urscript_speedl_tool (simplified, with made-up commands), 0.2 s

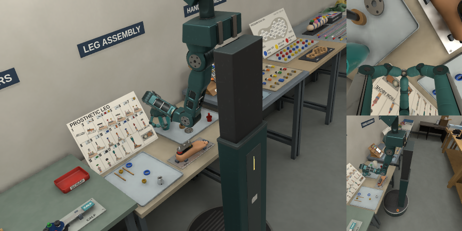R -207 1000 1612, 0 100 1, -43 0 -90, 14, tips 0 -16 136, 13 8 136, -13 7 136. Base. Camera 1119, -7 50 86, 99 14 0

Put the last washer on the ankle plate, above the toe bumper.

speedl(in_tool([0.000, 0.000, -0.045, 0.00, 0.00, 0.00]), a=5)
rq_move(255)
set_thumb([0.000, 0.000, 0.000])
set_index([0.000, 0.000, 0.000])
set_middle([-0.002, -0.007, 0.003])
set_base([0.000, 0.000, 0.00])
